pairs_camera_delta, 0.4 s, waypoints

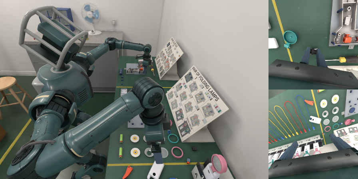R 76 170 454, 21 78 58, 6 -61 79, 110. L 98 -157 1229, -4 80 60, 25 -58 78, 21. Base. Camera 695, 4 -79 -61

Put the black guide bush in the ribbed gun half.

R: position x=+0 y=+0 z=+0 | L: position x=-22 y=-49 z=+72 rotation rx=+0.7 ry=-12.4 rz=-9.1 grip=-5 | base forward=+0 left=+0 turn_left=+0.0
